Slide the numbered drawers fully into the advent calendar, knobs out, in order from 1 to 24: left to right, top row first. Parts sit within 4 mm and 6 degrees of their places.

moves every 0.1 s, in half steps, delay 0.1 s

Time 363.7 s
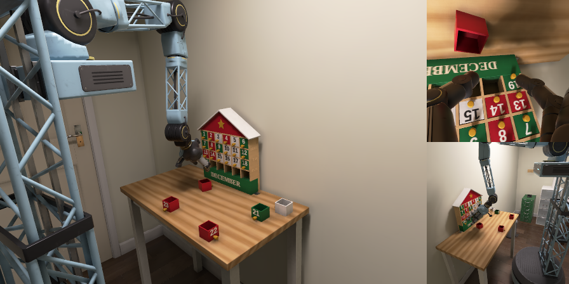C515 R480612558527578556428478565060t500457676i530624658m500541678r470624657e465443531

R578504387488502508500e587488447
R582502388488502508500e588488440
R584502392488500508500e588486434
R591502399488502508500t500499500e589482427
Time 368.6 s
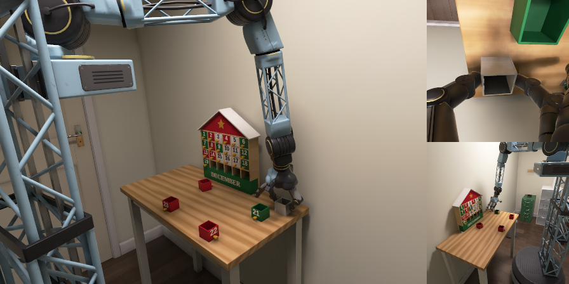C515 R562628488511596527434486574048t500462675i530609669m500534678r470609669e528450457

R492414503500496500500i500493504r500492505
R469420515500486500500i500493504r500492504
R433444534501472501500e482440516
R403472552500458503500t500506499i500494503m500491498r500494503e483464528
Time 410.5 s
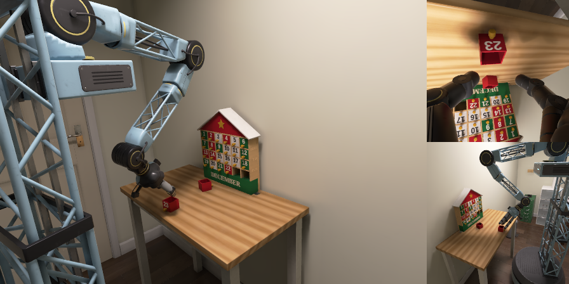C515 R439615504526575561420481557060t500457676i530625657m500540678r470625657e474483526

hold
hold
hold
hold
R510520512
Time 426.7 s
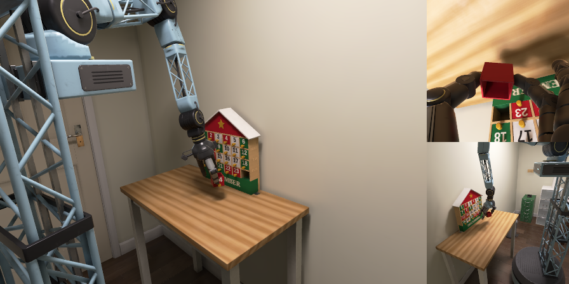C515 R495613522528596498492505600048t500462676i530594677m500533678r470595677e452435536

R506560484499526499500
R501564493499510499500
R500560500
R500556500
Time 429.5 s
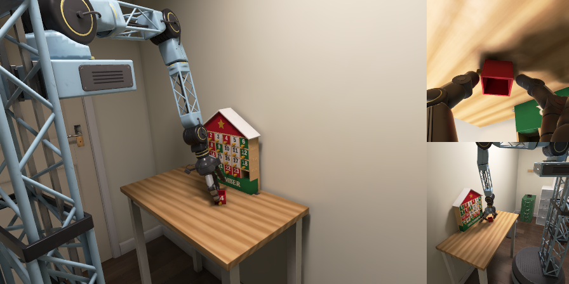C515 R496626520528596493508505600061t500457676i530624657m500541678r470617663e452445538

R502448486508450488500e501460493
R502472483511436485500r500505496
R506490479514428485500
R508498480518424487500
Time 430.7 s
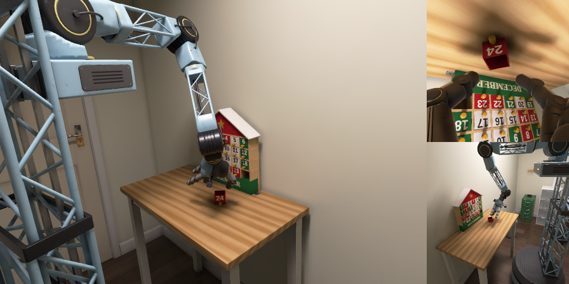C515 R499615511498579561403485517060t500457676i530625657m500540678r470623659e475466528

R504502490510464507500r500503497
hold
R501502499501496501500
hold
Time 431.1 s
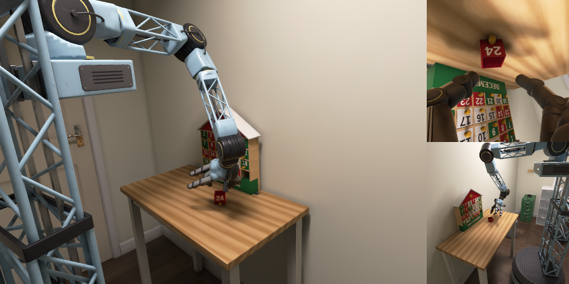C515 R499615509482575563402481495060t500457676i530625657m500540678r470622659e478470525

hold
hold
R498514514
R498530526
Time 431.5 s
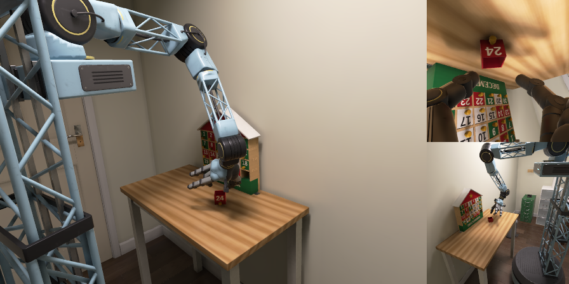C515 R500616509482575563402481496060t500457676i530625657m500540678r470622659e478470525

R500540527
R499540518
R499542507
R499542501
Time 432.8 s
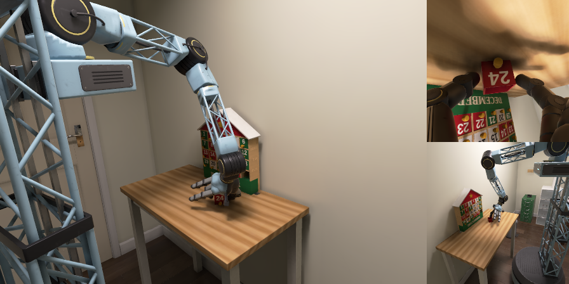C515 R499632514482575563402481495055t500459676i530625657m500538678r470622660e478483524

Rt500505500m500495500r500503497
Rt500505500m500495500
Rt500503499i500498502m500496499r500502498
Ri500495505m500496499r500499500
Rt500504499i500494506m500494499r500498501
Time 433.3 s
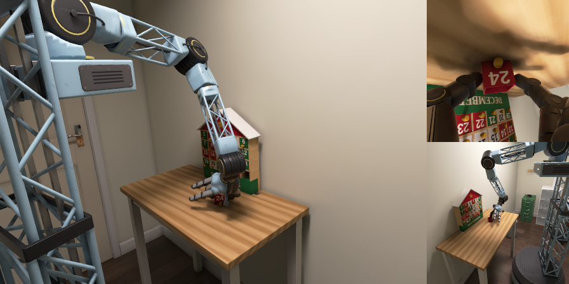C515 R499632514482575563402481495049t500463676i530623658m500535678r470619662e478482524

Rr500499501
Ri500496503r500501499
hold
R500484500t500507499m500490498r500501499e495490506
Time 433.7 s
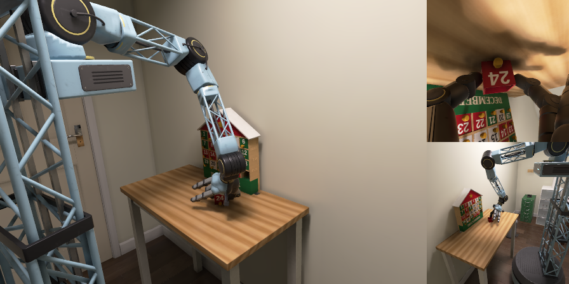C515 R499632514482575563402481495048t500463676i530615665m500534678r470617664e478482524

R501458499t500511498i500500499m500484496r500496503e493468510
R500432500t500514497i500499501m500480494r500492506e492444514
R500418500i500498501e493430513
R510426504504514498500i500499501m500480495r500492505e499436507
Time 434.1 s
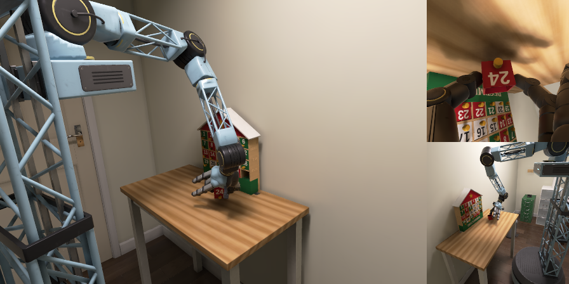C515 R499620514483575563402481496046t500464676i530610669m500533678r470611668e476473526

R526446510510538498500i500499501
R537478516514558497500r500495503
R547500519517566494500i500500499m500481495r500494503
R548512522514562491500
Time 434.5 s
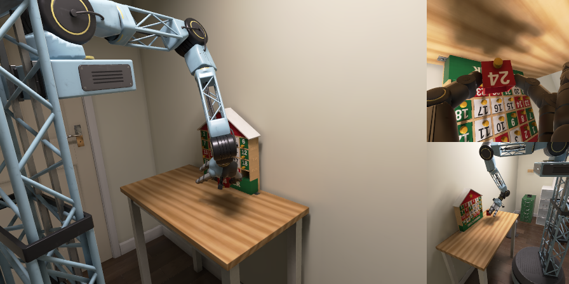C515 R507613517509570571406483528046t500464676i530608670m500533678r470604672e481465524

R546514527511552491500i500498501r500495502
R545510531508536494500t500513497i500493504m500482495r500495502
R542506531i500492505r500495502
R534500526
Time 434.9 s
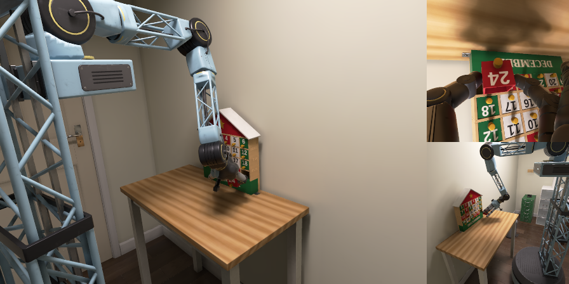C515 R517615523530565570415484551046t500464676i530602673m500533678r470597675e483465522

hold
hold
hold
R503500503499502499500
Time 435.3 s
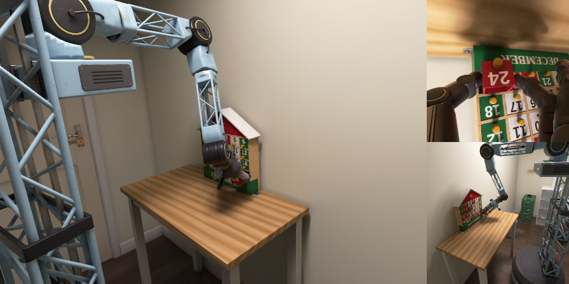C515 R519615525530565570415484551046t500464676i530599675m500533678r470596676e483465522

R506502505500504497500
R507502507501504496500
R509504505
R512502505
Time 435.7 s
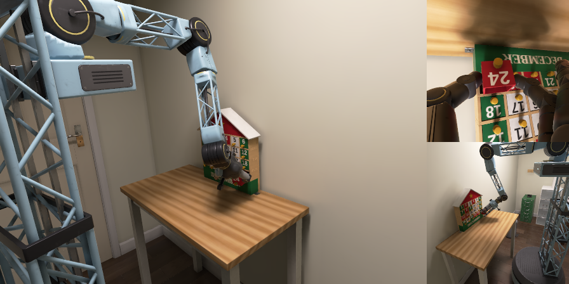C515 R520616526533564569416486553046t500464676i530599675m500533678r470596676e483465522

R510504504
R510502504499502501500
R509500505496504504500
R507496510493508507500
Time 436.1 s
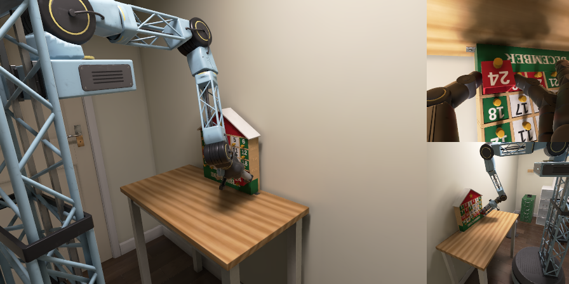C515 R523616527533565568417485554046t500464676i530599675m500533678r470596676e483464522

R505492513492510509500
R505492513492510509500
R505494510492510509500
R507496510493510507500
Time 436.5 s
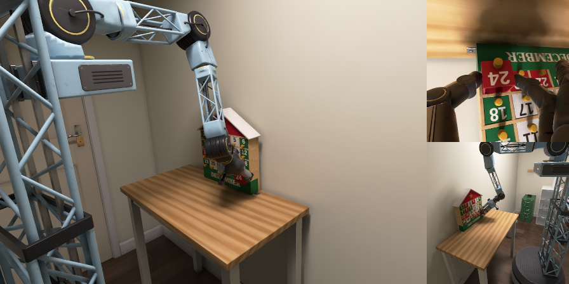C515 R524615529533571562422483560046t500464676i530599675m500533678r470596676e482458523

R507496510495508506500
R506496508
R506498508
R506500505499502499500
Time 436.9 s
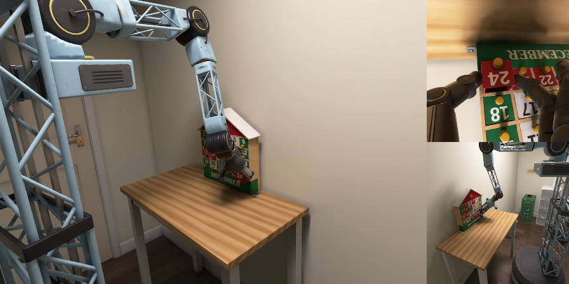C515 R525615531533573559425483564046t500464676i530599675m500533678r470596676e482455523

R504500504
hold
hold
hold
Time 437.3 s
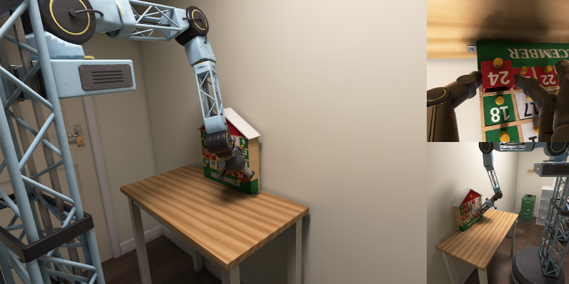C515 R525615531534573559425484564046t500464676i530599675m500533678r470596676e481455523

Rt500506499m500491498
Rt500499500m500499500
Rm500501500
hold
Rt500499500m500501500
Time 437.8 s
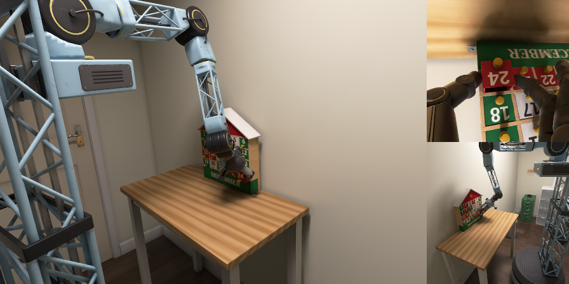C515 R525615531534573559425484564050t500462676i530599675m500535678r470596676e481455523

hold
Rt500495500i500502499m500505500r500502499
Rt500494500i500513492m500506500r500514492
Rt500496500i500514491m500505500r500517491
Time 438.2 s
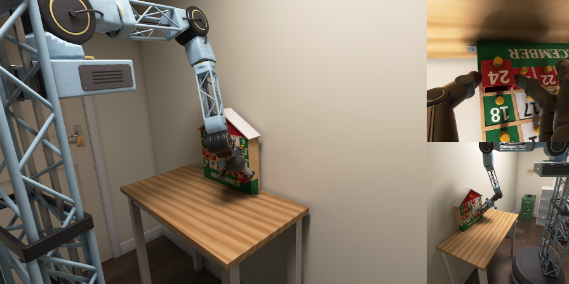C515 R525615531534573559425484564056t500459676i530602673m500538678r470599674e481455523

Ri500514491r500516490
R493496493503500503500i500512491r500514490
R478492480507500507500i500511491r500512490
R464490474509500508500i500506495r500509493
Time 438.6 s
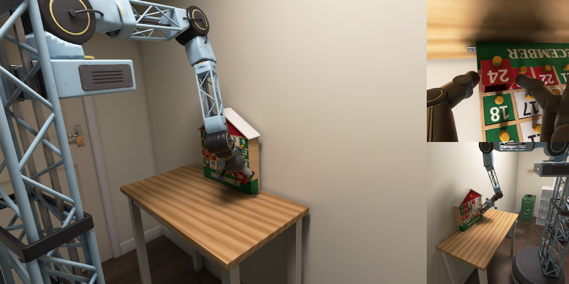C515 R523614530533573560426481564060t500457676i530618663m500541678r470618662e483454522

R455490480509500508500
R452492502507500507500i500505496r500503498
R456496524i500504496
R472496539
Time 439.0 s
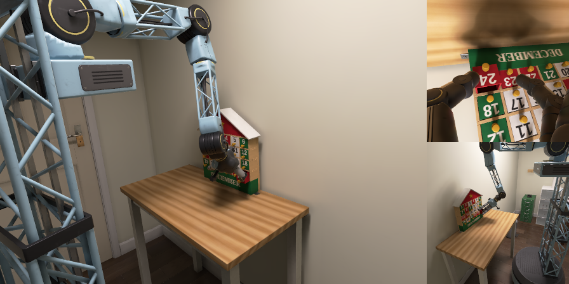C515 R514612529530571564427475563060t500457676i530622659m500541678r470624657e482454522

R493496540i500503497
R513496533i500505496
R525496526
R528496523i500503497
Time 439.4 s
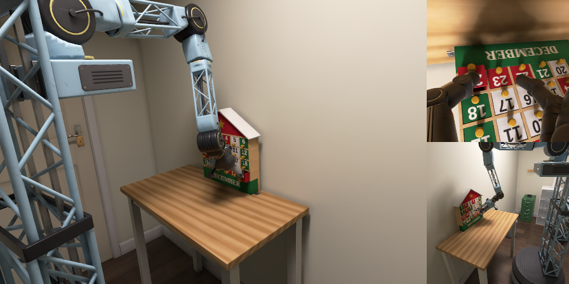C515 R515611536530571563427475563060t500457676i530624657m500541678r470624657e480452524

R528498523500498500500
R520498516
hold
hold
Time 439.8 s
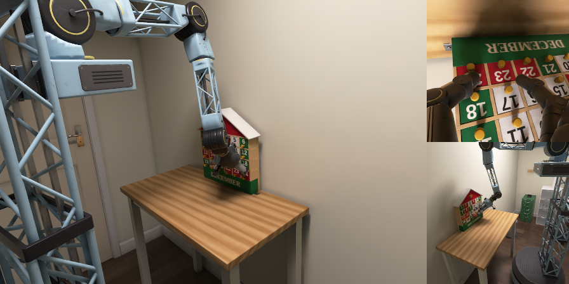C515 R519611539530571563427475563060t500458676i530625657m500541678r470624657e481451523

hold
R480500484t500495500m500503500
R458494466t500491500m500507500
R442470457496500499500t500489500m500510500
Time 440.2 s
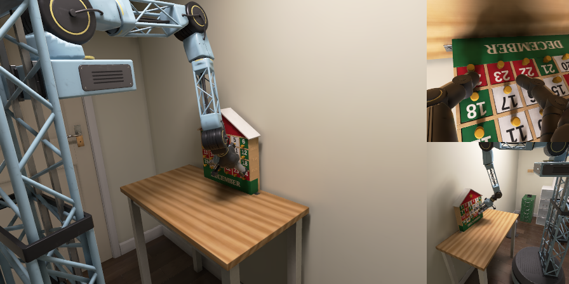C515 R515611536530571563427475563065t500455676i530625657m500543678r470624657e480451524

R442438465493502499500t500489500m500511500
R445410479489504500500t500489500m500512500
R453396489486506501500t500488500m500512500
R459390494484506499500t500488500m500512500
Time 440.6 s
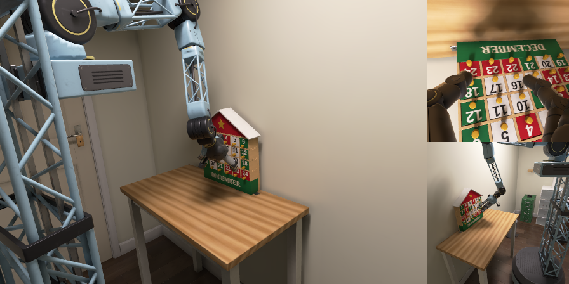C515 R504595531532576557428479566091t500442676i530625657m500557678r470624657e470433526

R460392496484506499500t500487500m500512500
R463394496486504501500t500489500m500510500
R466398496486504501500e434370469
R467400497486506501500
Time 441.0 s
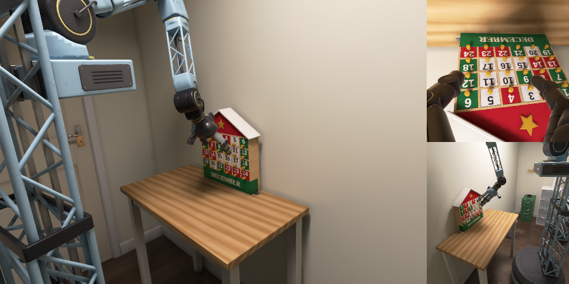C515 R497573530533581549430486570116t500429676i530625657m500569678r470624657e456406523

R466400498486506501500
R465400497485506502500
R467406497486506501500
R473418497489506500500
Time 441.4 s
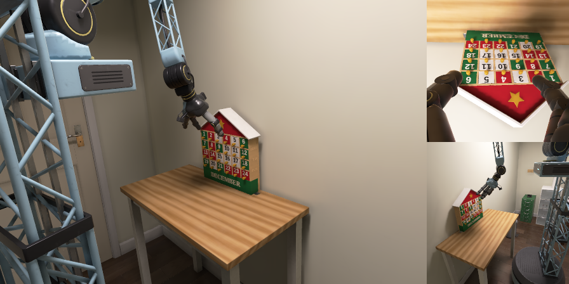C515 R490554529535585540433493574119t500428676i530625657m500570678r470624657e440382513

R479440497490504502500
R490470499
R500492500497502500500
R503500500
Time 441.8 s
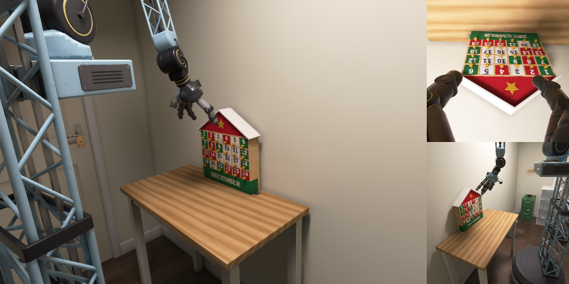C515 R487546528535587535435495576119t500428676i530625657m500570678r470624657e434374507

hold
hold
hold
hold
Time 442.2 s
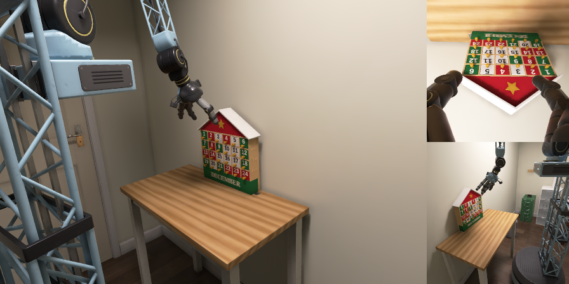C515 R487546528535587535435496576119t500428676i530625657m500570678r470624657e434374507

hold
hold
R500500500
hold
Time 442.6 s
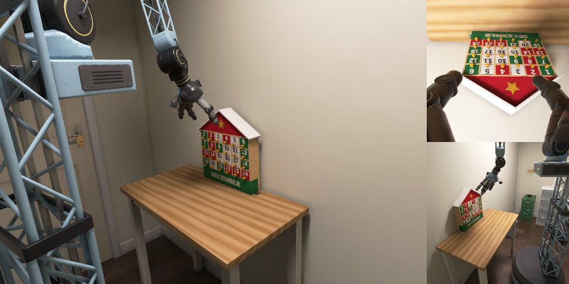C515 R487546528535587535435496576119t500428676i530625657m500570678r470624657e434374507

hold
hold
hold
hold
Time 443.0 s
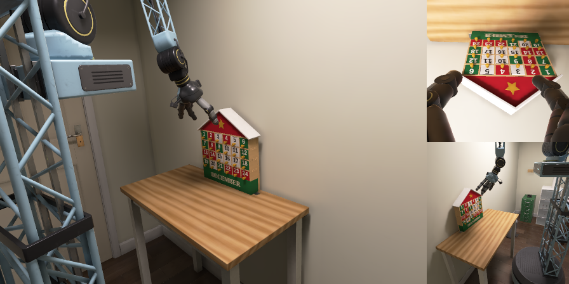C515 R487546528535587535435496576119t500428676i530625657m500570678r470624657e434374507

done
